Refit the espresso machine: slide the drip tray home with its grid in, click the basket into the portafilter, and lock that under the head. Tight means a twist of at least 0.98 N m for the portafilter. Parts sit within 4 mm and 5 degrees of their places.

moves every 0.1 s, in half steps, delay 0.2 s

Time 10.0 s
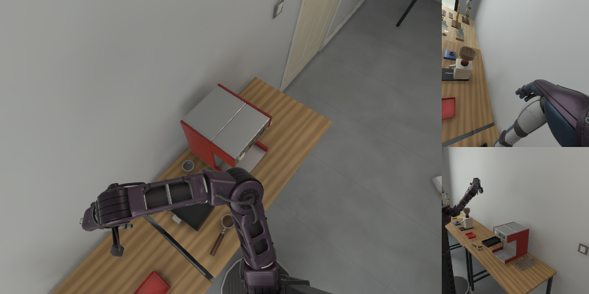C564 R415658271500600500400500500081t513490603i518589604m503590605r489590602l476588586e499638288

hold
hold
hold
hold
hold
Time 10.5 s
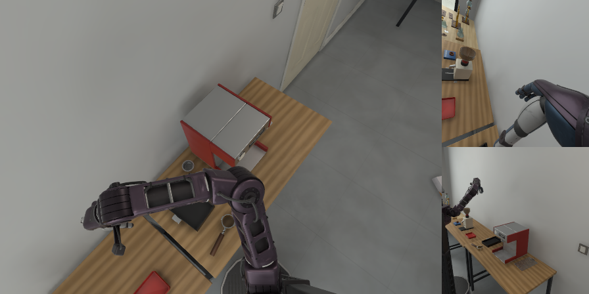C564 R415658272500600500400500500081t513490603i518589604m503590605r489590602l476588586e499638288

R508522497501496499500t500509501i500491501m500491500r500491500l500493504
R516546493501490499500t500512501i500488501m500488500r500488500l500491504
R524570493503486497500t500512501i500487501m500488500r500488500l500491504
R530588493501482496500t500512500i500489500m500488500r500489500l501491503
R533598493501480496500t500506500i500498500m500498500r500494500l500495502
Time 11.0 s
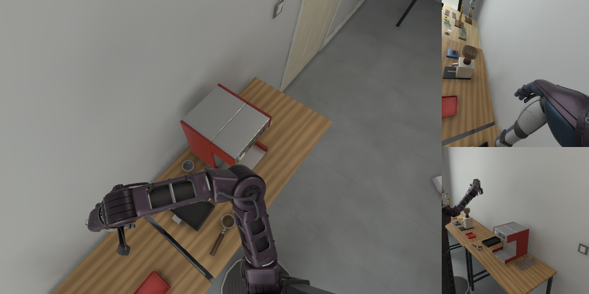C564 R417663272500600500400500496072t513497605i518581606m503582605r490582602l476582589e501640291

R533600493503480494500t501522498i500490499m500494499r500494500l500495501
R534602491503478494500t500505500i500498500m500498500l500497500
R533602490503478494500t501523496i500487499m500491499
R533600490503480494500t500492500i500501500m500498500
R534600491503480494500i500502500
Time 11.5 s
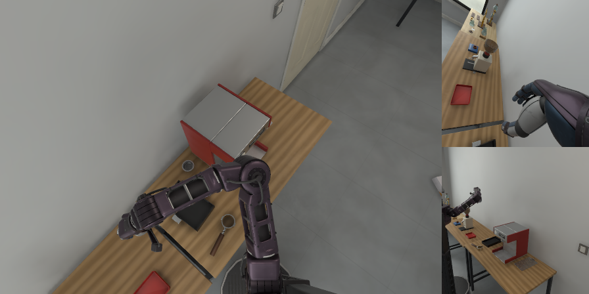C564 R426689271504600503403505478041t513517604i518568605m503572605r490571602l477572592e506653303

R534602491503478494500
R533600493501480496500
R533600493503480494500e507576527
R533600493503480494500e507576521
R531600491503480494500e507566516
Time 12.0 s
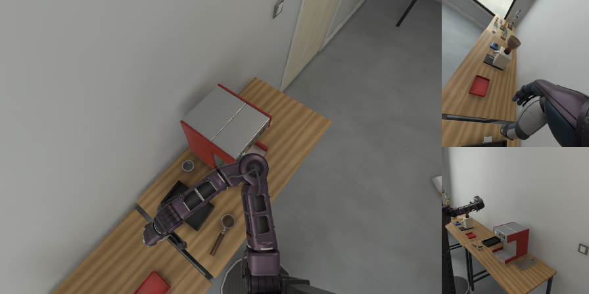C564 R435717269508600506409510460047t513509604i518569605m503570605r490570602l477572591e508672313

R533600490503478494500e508536508
R534602491504478496500
R534600491504480496500
R534602491503480494500
R533602493503480494500
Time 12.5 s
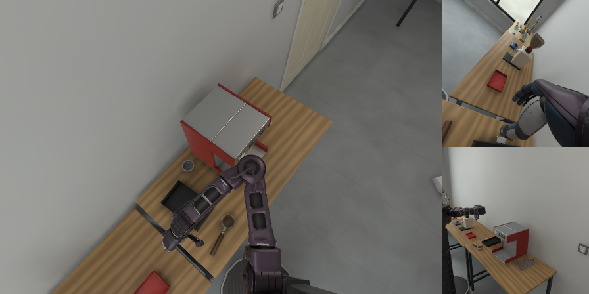C564 R444744268510599511419515443048t513509604i518569605m503570605r490570602l477572591e510685316

R533602493503480494500
R533600493503480494500
R533598493503480497500
R533602493503480497500
R524602499504480496500
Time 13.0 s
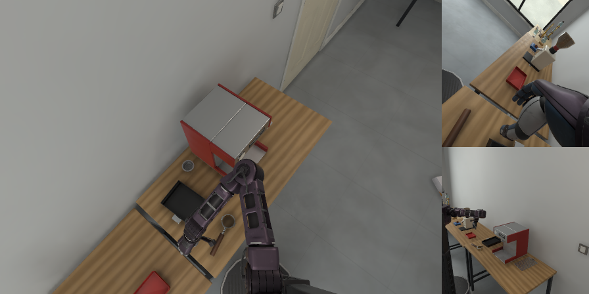C564 R453772267513598516432520429048t513509604i518569605m503570605r490570602l477572591e508698317

R510596510503480494500
R477578531501486496500
R448558552501492499500
R429536562
R421522565501498501500
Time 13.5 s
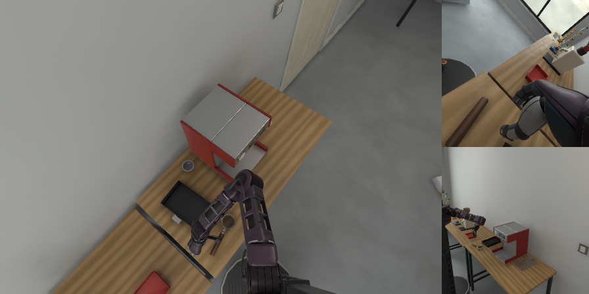C564 R456798270513597520446524419048t513509604i518569605m503570605r490570602l477572591e508718314

R417516567
R419516567
R421516565
R424514562
R438510551
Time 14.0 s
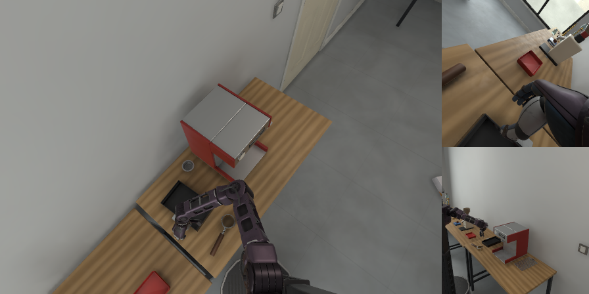C564 R435805288513597520448524418048t513509604i518569605m503570605r490570602l477572591e499731308

R458508537503500500500
R477504520
R493500507
hold
hold
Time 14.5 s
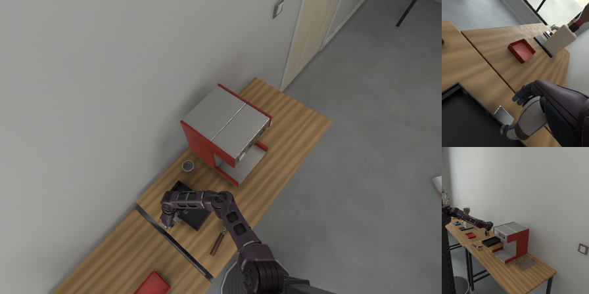C564 R420808299513597520448524418048t513509604i518569605m503570605r490570602l477572591e485737300

hold
hold
hold
R501498496
hold
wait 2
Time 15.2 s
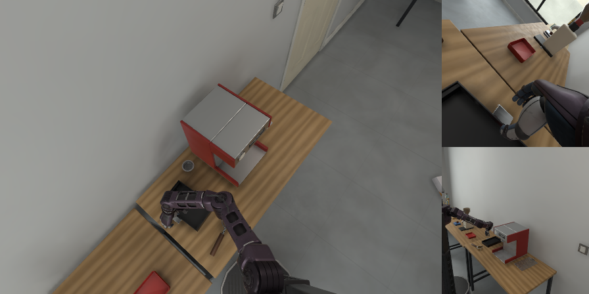C564 R420808300513597521448524418048t513509604i518569605m503570605r490570602l477572591e485737300

R501514501
R500530506
R500540503
R500542500500500500500
R501534499
R501522499
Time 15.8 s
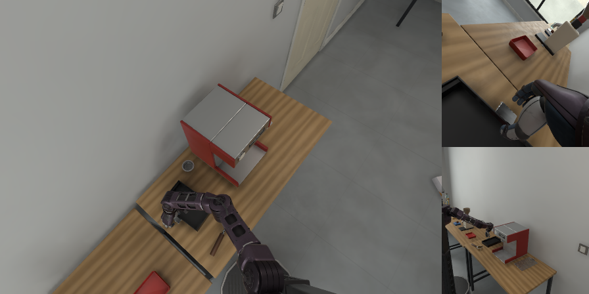C564 R420814301513597520448524418048t513509604i518569605m503570605r490570602l477572591e483739297

R501512499
hold
hold
hold
Rt500513500i500488500m500488500r500488500l500487500
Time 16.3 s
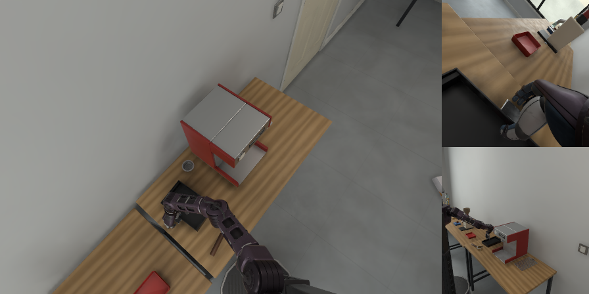C564 R420820301513597520448524418048t513509604i518569605m503570605r490570602l477572591e480742293

hold
Rt500512500i500488500m500488500r500488500l500488500
Rt500507500i500491500m500488500r500488500l500490500
Rt500503499i500496499m500501500r500495500l500496500
Rt501514496i500492497m500500498r500497499
Rt502526492i499489496m500499498r500501499
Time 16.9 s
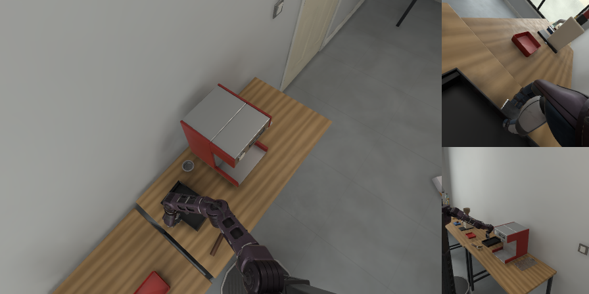C564 R420820301513597520448524418027t513518605i518558606m503557606r489556603l477557592e480742293

Rt502527491i499488496m500495498r500498499
R500484497t502527491i499485495m500493498r501496499l500498500
R500462497501500499500i500484495
R500446500503502497500
R500438500506502497500
